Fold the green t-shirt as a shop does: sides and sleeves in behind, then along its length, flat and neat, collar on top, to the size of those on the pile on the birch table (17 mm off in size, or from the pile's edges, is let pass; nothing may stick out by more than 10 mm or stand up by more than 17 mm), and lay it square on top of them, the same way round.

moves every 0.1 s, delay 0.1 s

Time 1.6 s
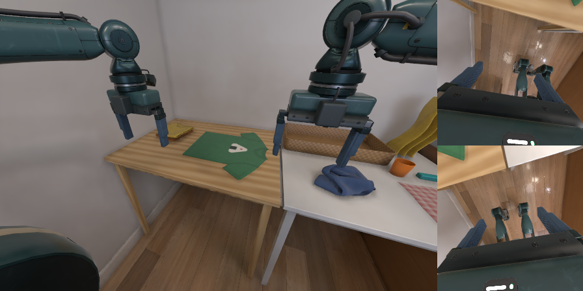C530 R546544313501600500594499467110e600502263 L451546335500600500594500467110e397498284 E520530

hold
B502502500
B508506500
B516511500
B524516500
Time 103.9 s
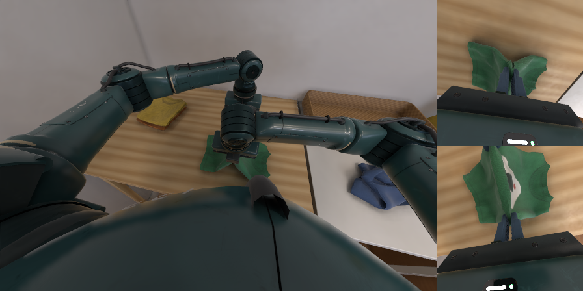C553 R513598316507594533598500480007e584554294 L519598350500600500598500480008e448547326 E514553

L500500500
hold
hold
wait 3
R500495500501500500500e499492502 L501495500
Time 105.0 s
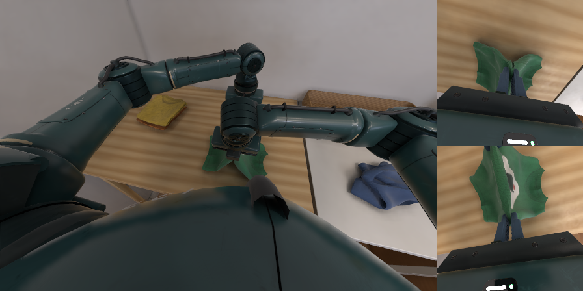C553 R512594315507594534598500480007e584549295 L520594350500600500598500480008e448545326 E514553

R500492501e500494501 L500492500
R500492500 L500492500
R500492500 L500492501
R500491501e501491501 L501491501
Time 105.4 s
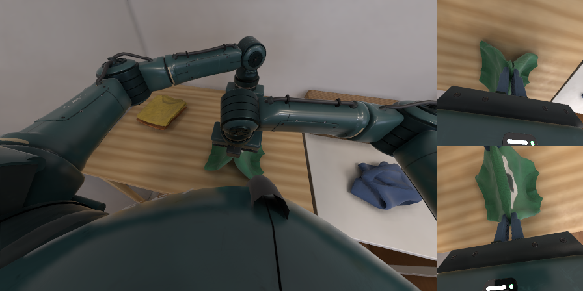C553 R512591315507594534598500480007e584547295 L520590350500600500598500481008e448543327 E514553

R500490501e502488501 L501490501
R500490501e502487501 L500490501
R500490501e502486501 L500491501
R500490501e500488501 L500491501
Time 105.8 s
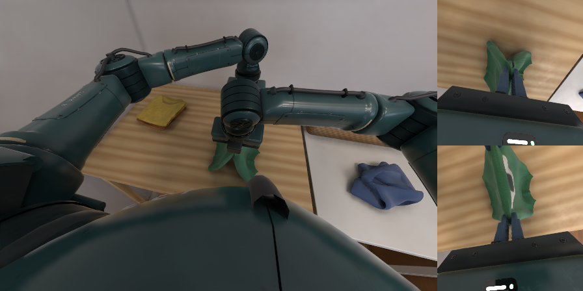C553 R512587316507594534598500480007e584542296 L520587350500600500598500480008e449542327 E514553

R500490501 L500490501
R500490501 L500489502
R501490501 L501489502
R501490502e502491500 L501490502
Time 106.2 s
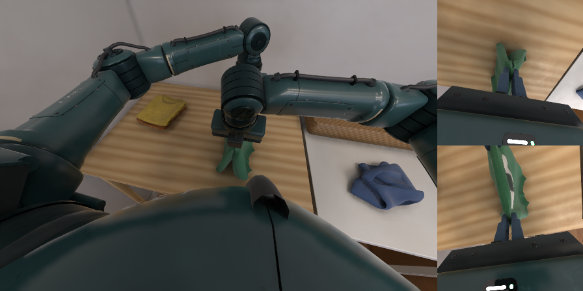C553 R513582316507594534598500480007e584538296 L520582351500600500598500481008e449539327 E514553

R500490502e502486499 L500490502
R500490502e502484499 L500490502
R500490502e502485499 L501490502e501493501
R501490503 L501491502
